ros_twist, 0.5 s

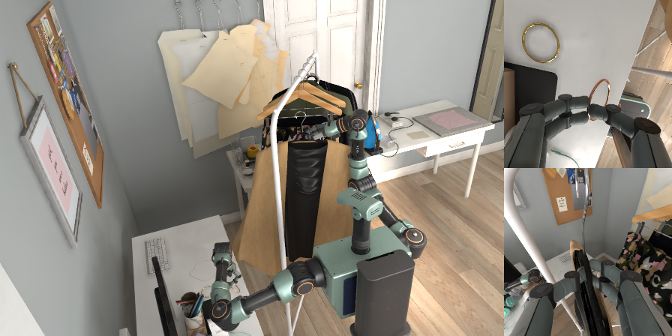R 535 -4 709, 58 70 -41, 77 -64 1, 0, tips 0 -7 144, 12 8 147, -12 4 145. L 416 468 73, 0 0 -100, 17 -99 0, 0, tips 0 9 129, 12 -6 130, -12 -6 131. Camera -905 595 1545, 83 -19 -53, -28 -95 -10

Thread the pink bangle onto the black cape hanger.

right_twist: {linear: {x: 0.000, y: 0.000, z: 0.000}, angular: {x: 0.00, y: 0.00, z: 0.00}}
right_gripper: {position: 0.000}
right_thumb: {thumb_x: 0.000, thumb_y: 0.000, thumb_z: 0.000}
right_index: {index_x: 0.000, index_y: 0.000, index_z: 0.000}
right_middle: {middle_x: 0.000, middle_y: 0.000, middle_z: 0.000}
left_twist: {linear: {x: 0.011, y: -0.009, z: 0.030}, angular: {x: 0.00, y: 0.00, z: 0.00}}
left_gripper: {position: 0.000}
left_thumb: {thumb_x: 0.000, thumb_y: -0.009, thumb_z: -0.004}
left_index: {index_x: 0.000, index_y: 0.005, index_z: -0.001}
left_middle: {middle_x: 0.000, middle_y: 0.007, middle_z: -0.004}
